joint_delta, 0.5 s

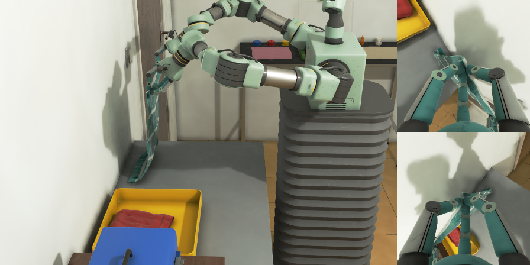R joints 116 24 -111 91 -128 76 49, 680 -117 1201, 67 -2 -74, -74 -6 -67, 2, tips 0 -11 145, 10 3 147, 0 5 146. L joints 106 24 -96 92 -140 88 50, 674 94 1190, 67 -1 -74, 74 7 67, 1, tips 0 14 145, 7 -2 146, -2 -3 144. Torso joints 439. Base. Camera 329 1824 1891, 9 -89 -45, -100 -9 -2

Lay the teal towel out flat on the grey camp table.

R509518492588476536560536t500526482i463482466m529478467 L496527498581495517528532t500475484i465518467m528519472 B500500500
